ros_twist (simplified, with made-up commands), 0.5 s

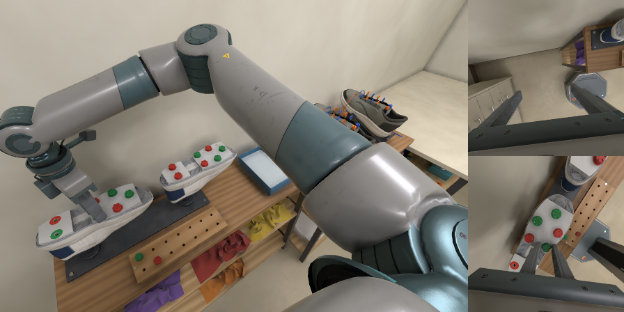R 557 95 177, 0 0 -100, -92 -40 0, 31. L 427 533 296, 0 0 -100, 0 -100 0, 128. Base. Head -33 44. Camera 123 -42 653, 60 -40 -69, -55 -83 0

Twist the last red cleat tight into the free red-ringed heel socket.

right_twist: {linear: {x: -0.012, y: -0.005, z: 0.040}, angular: {x: 0.01, y: -0.01, z: 0.24}}
right_gripper: {position: 0.031}
left_twist: {linear: {x: 0.000, y: 0.000, z: 0.000}, angular: {x: 0.00, y: 0.00, z: 0.00}}
left_gripper: {position: 0.128}
cmd_vel: {linear: {x: 0.000, y: 0.000}, angular: {z: 0.000}}
head: {pan: 0.00, tilt: 0.00}
